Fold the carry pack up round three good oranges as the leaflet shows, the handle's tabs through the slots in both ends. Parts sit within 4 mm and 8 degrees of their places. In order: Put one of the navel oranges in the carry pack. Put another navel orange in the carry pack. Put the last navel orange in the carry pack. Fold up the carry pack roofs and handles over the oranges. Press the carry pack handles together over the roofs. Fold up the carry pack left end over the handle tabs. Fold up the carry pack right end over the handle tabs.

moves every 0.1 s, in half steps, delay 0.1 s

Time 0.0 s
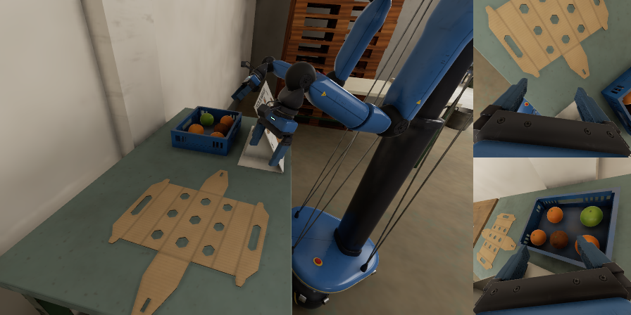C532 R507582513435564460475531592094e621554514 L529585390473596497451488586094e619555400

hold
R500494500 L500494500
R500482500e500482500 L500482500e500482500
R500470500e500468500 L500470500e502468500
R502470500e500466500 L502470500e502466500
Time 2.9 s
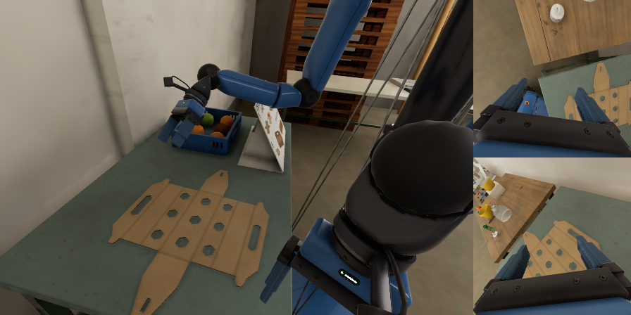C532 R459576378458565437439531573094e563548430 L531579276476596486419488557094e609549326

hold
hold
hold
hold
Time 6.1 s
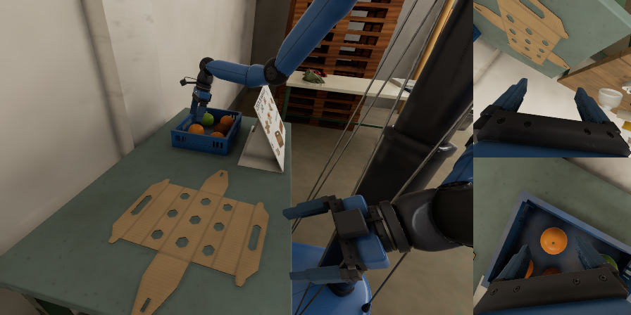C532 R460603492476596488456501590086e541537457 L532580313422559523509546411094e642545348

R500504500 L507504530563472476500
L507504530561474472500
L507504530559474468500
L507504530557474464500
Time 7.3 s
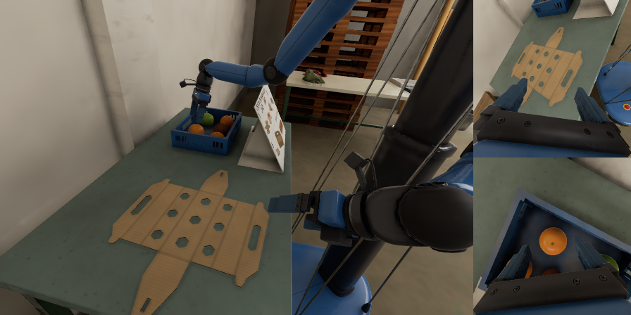C532 R460604492476596488456500590086e541537457 L537583332454564562588540524094e632549339

L507500524542478454500
L505500522537480459500
L505500516529486467500
L504498510521490477500
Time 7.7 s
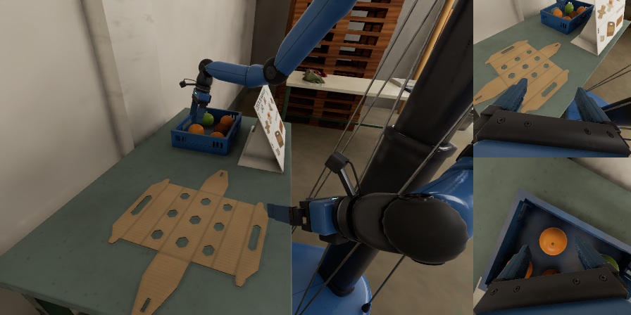C532 R460604492476596488456500590086e541537457 L538583336463558572591506542094e628549336

L502498506512494486500
L502500504504498494500
hold
L500500500500500500500
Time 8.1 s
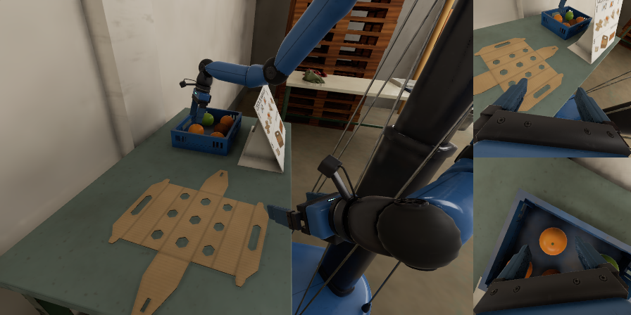C532 R460604492476596488456500590086e541537457 L538583337464558573590500544094e628549336

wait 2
R500530500
R498562500
R498572498
R498568500502500500495
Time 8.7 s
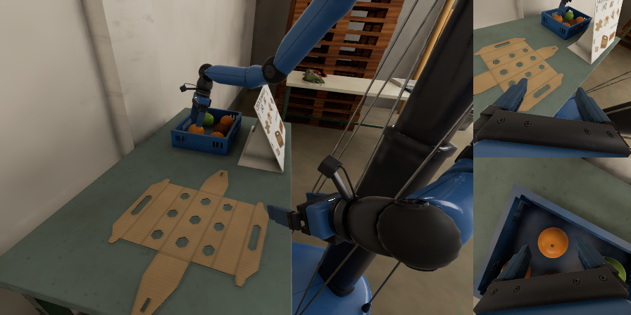C532 R460614492477596488456501590086e538535458 L538583337464558573590500544094e627549336

R500556500
R500538500500500500495
R502520500
hold
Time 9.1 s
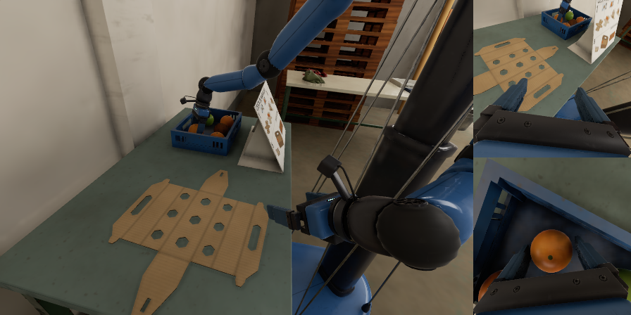C532 R460624492477597488456501590083e534531461 L538583337464558573590500544094e627549336

R500498500500500500495
hold
R500498500500500500495
R500500500
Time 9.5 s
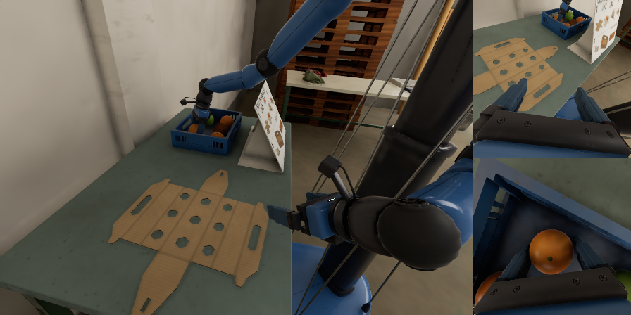C532 R460624492477597488456501590081e534531461 L538583337464558573590500544094e627549336

hold
R500500500500500500495
hold
R500498500500500500495
hold
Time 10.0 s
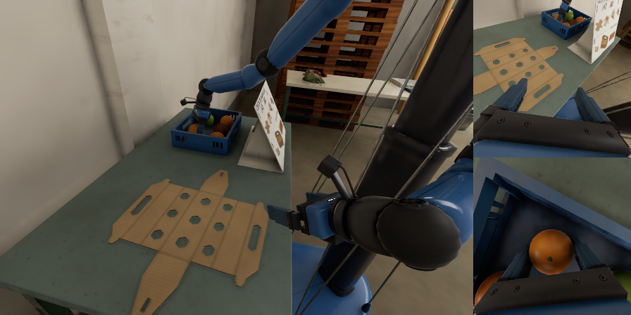C532 R460624492477597488456501590076e534531461 L538583337464558573590500544094e627549336

hold
R500500500500500500495
R500496500
R500472500500500500495
R500444500
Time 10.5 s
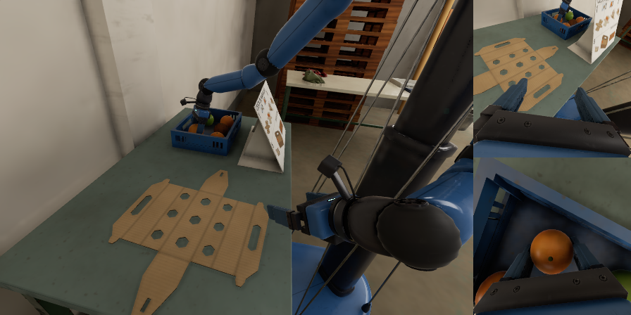C532 R460623492477597488456501590071e535533460 L538583337464558573590500544094e627549336

R500420500500500502495
R498404500502500504504
R488394498507500516500
R478390491511498532500
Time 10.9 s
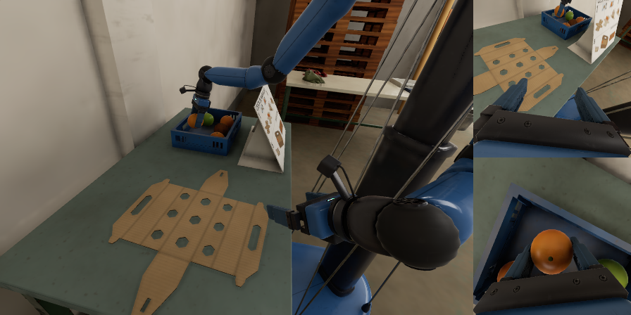C532 R459605492474596490456498590070e543538455 L538583337464558573590500544094e627549336

R471394467514498544500
R466398439516498549500
R469410413512496548500
R476422397506494544500
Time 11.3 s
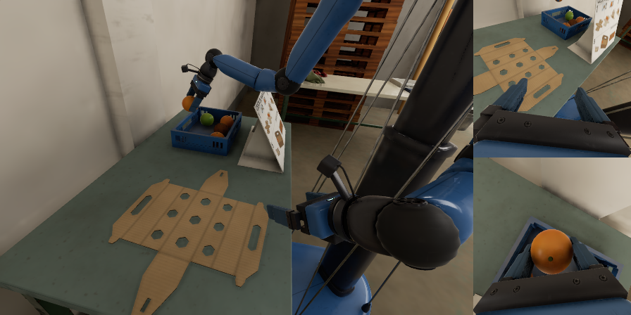C532 R453582483445583499460474588070e556546444 L538583337464558573590500544094e627549336

R482436389501494536500
R486446382497492530500
R492458378495490524500
R496466376493488518500
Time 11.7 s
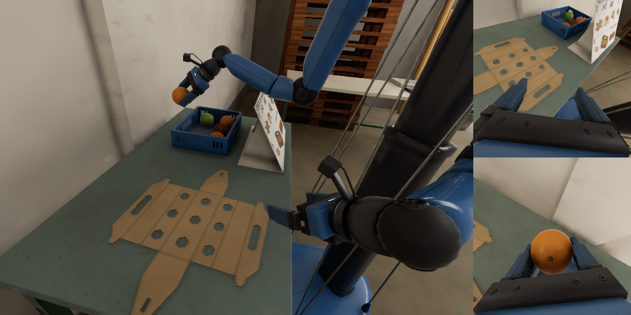C532 R449568454425565495463464586070e568549435 L538583337464558573590500544094e627549336

R498472374490488514500
R502478372488486510500
R505486370488484506500
R510492372488484502500
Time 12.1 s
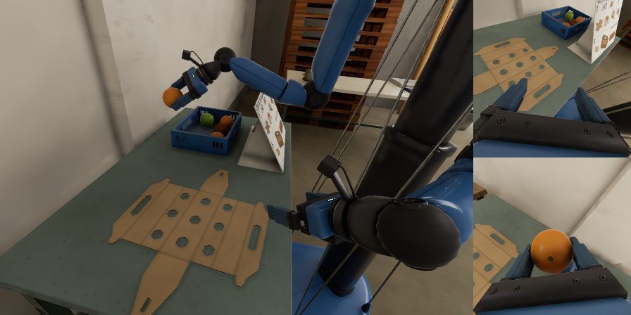C532 R450563426421558482457467584070e573550432 L538583337464558573590500544094e627549336

R514498371488484498500
R516504371490484494500
R518512371492484492500
R522518373492484488500
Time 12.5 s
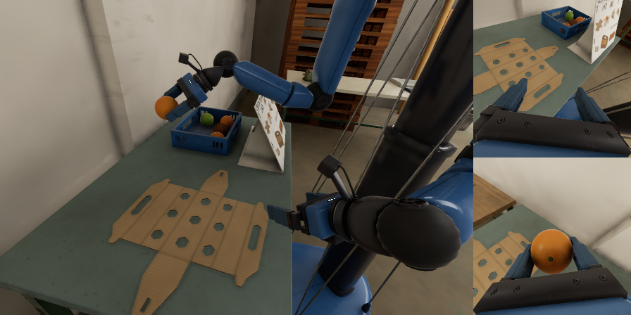C532 R453564398425559469447475581070e573550430 L538583337464558573590500544094e627549336

R524524375495484484500
R526530375497484482500
R530540379499484480500
R532548385503484478500
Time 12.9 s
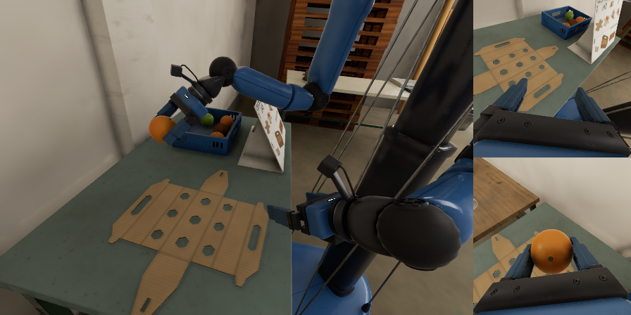C532 R459571371438567460435484575070e568549426 L538583337464558573590500544094e627549336

R534558393509484474500
R537570401513484470500
R539584415519486467500
R540596429523486467500
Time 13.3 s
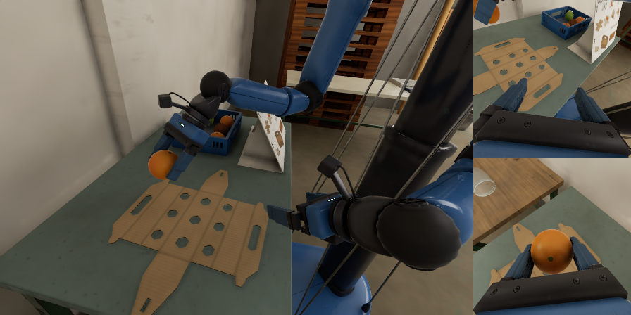C532 R467587349458582462425492566070e558546416 L538583337464558573590500544094e628549336

R536598453525486467500
R531590475525486469500
R526572491519490475500
R518552499513494484500
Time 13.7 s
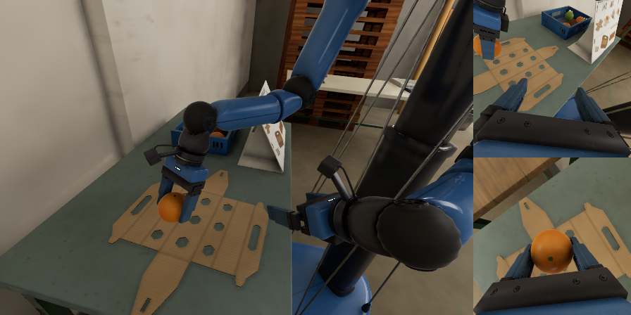C532 R473605342479594473419498558070e548540406 L538583337464558573590500544094e628549336

R510530502508496492500
R504512502504498496500
hold
hold
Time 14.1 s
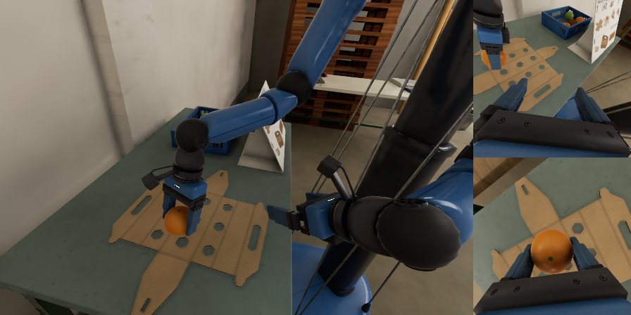C532 R475611342486597478417500556070e545538404 L538583337464558573590500544094e627549336

hold
R502520502
R502544502
R500550502
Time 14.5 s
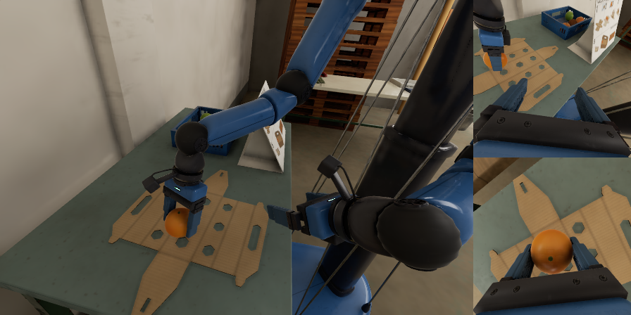C532 R475618343486597478417500556070e544537403 L538583337464558573590500544094e627549336

R498542500
R500534502
R502524500500500500516
R502512500
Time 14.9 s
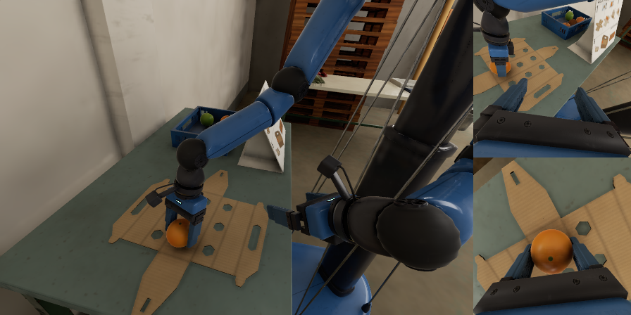C532 R475624343486597478417500556070e541535401 L538583337464558573590500544094e627549336

hold
hold
hold
hold
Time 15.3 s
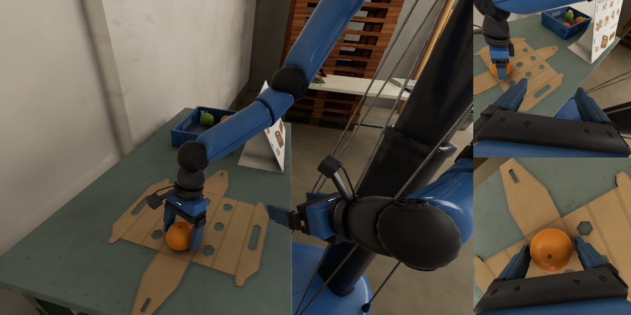C532 R475625343486597478417500556086e541535400 L538583337464558573590500544094e627549336

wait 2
R500474500
R498446502502500500495
R492424508506502498500
R483414519510506494495
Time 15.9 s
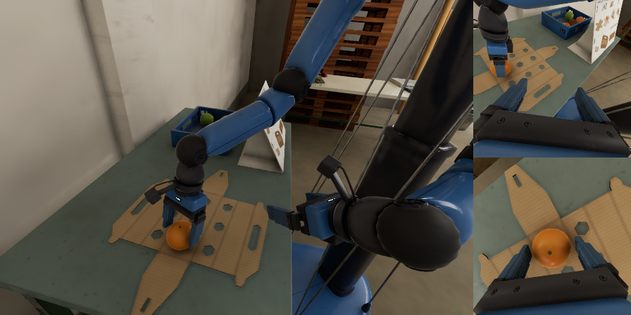C532 R474614343486597480418500557086e544537403 L538583337464558573590500544094e627549336

R476426557514510488500
R473446597513510484500 L500500500
R478464621511508484500
R484474629510508486500
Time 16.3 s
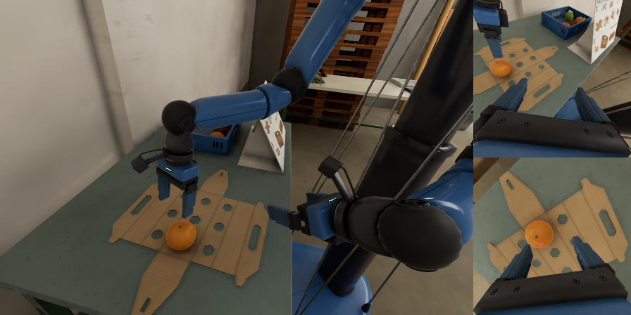C532 R470602358493599488421502562081e541538408 L538583337464558573590500544094e628549336

R490480628508508488500
R494484628506506488500
R496488628504506490497
R499492630504506490497
